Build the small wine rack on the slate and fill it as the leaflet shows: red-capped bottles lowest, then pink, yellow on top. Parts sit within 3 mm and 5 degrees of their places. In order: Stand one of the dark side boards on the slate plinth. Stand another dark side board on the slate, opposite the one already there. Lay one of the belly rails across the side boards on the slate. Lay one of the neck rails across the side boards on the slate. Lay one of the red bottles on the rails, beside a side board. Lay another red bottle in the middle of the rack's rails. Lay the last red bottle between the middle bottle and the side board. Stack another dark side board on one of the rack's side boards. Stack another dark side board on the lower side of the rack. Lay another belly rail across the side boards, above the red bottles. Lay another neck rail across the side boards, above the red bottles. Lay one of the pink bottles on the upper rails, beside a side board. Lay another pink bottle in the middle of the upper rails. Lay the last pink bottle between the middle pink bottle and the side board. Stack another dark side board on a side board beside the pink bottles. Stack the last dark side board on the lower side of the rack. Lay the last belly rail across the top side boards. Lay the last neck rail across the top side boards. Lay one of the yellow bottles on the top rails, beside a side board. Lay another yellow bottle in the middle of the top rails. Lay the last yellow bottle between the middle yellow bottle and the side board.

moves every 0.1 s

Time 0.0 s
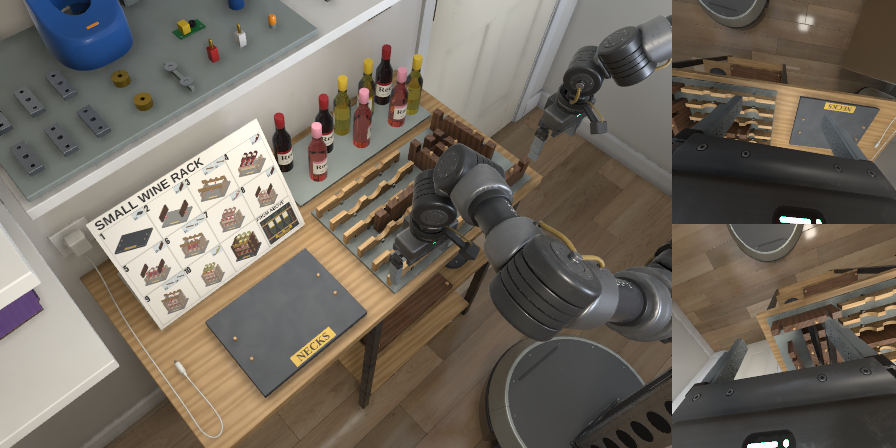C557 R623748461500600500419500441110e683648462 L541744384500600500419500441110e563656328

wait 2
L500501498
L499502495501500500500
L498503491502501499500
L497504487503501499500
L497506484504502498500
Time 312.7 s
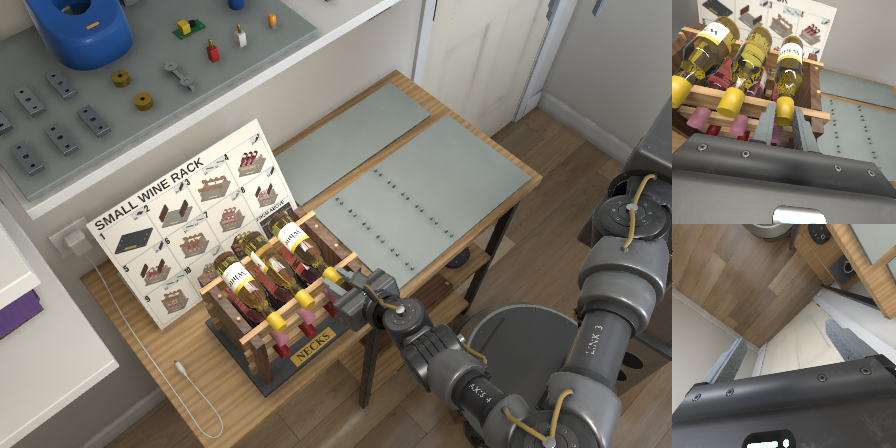C557 R651733553500600500401500486110e710645548 L499746378443548567576500565024e566684282

hold
hold
L500501500498500498512
hold
hold
hold
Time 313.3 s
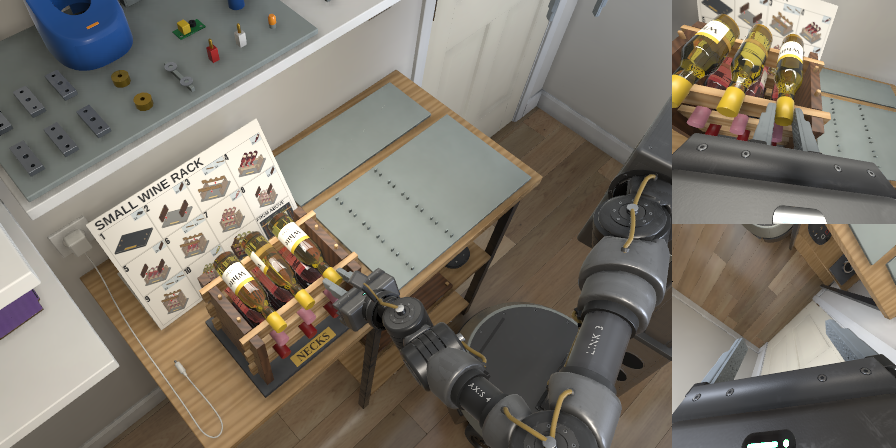C557 R652733553500600500401500486110e710645548 L499746378443549567576500565024e566684282

hold
hold
L500500500
hold
hold
hold
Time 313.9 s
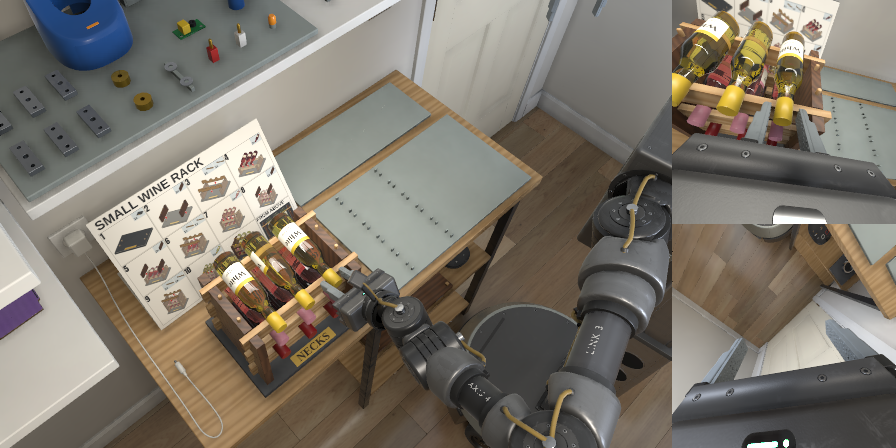C557 R651733553500600500401500486110e710645548 L499746378444550566576500565036e566684282

hold
hold
L500501500
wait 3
L500497499
L501493499
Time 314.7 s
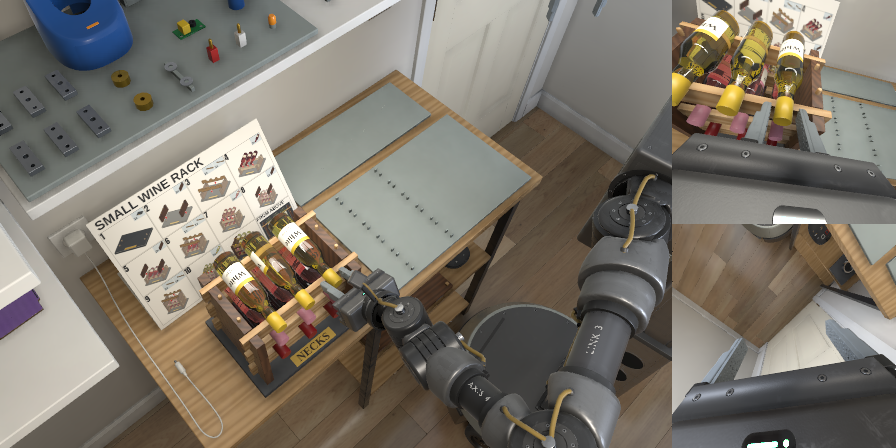C557 R651733553500600500401500486110e710645548 L499746378444550566576500565036e566684282

L503484497
L507475495
L511465491
L515458489e530489488
L518454487e534487488
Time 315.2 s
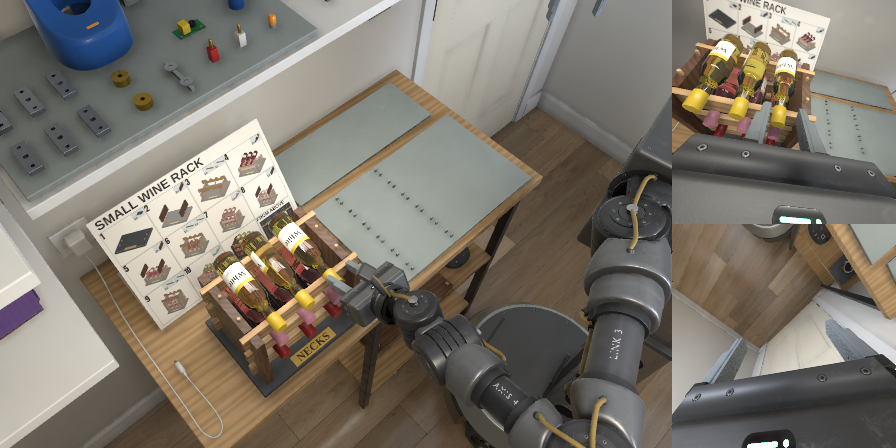C557 R651733553500600500401500486110e710645548 L503732375444550566576500565036e575679278

L519455486500500500524e534486490
L516462488e528487493
L512471491
L507481494
L504489497
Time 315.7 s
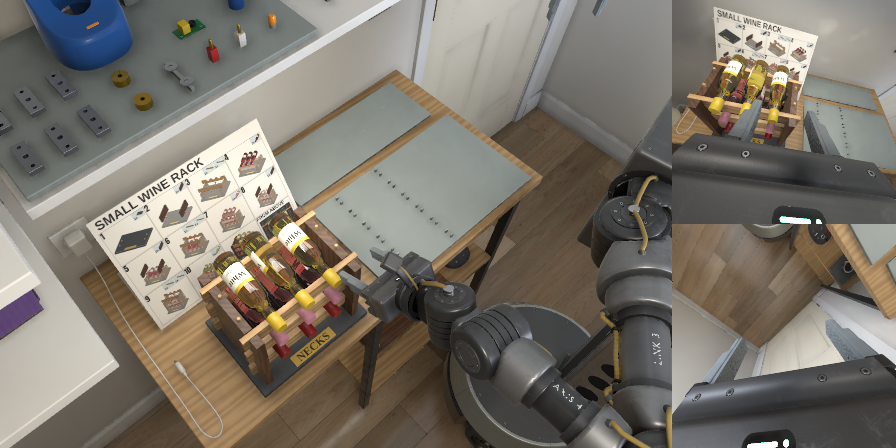C557 R652733553500600500401500486110e710645548 L510715369444550566576500565060e588674274

hold
hold
L500500500
hold
hold
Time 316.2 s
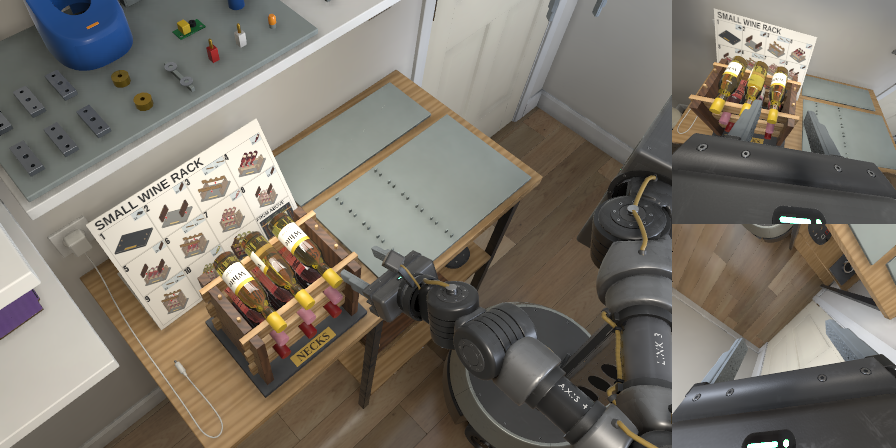C557 R651733553500600500401500486110e710645548 L511714369444550566576500565060e589673274

hold
hold
hold
hold
hold
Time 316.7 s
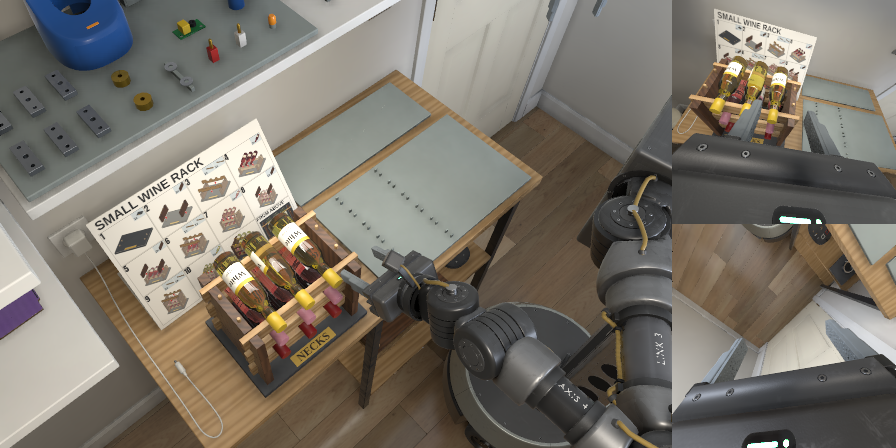C557 R651733553500600500401500486110e710645548 L511714369444550566576500565060e589673274

done
